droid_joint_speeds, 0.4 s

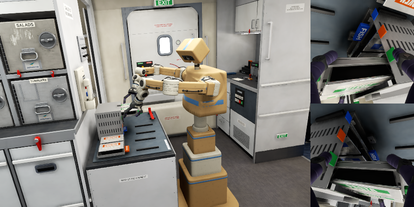R joints 101 45 -92 90 -58 8 -17, 535 -217 185, 38 45 -81, -88 44 -17, 82, tips 0 -54 146, 0 45 147. L joints 103 22 -96 84 -55 2 -2, 539 66 187, 38 -44 -82, 89 42 18, 82, tips 0 54 147, 0 -45 147. Torso joints 517. Base. Camera 560 1518 713, -13 -95 -30, -98 16 -8

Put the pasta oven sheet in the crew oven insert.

[0.07, -0.23, -0.11, -0.07, 0.00, -0.60, 0.52, 0.23, 0.000, 0.000, 0.000, 0.000, 0.015, -0.003, 0.05, -0.31, -0.08, -0.31, -0.15, -0.44, 0.41, 0.24, 0.000, 0.000, 0.000, 0.000, -0.017, -0.003, -0.001, 0.000, 0.000, 0.000]
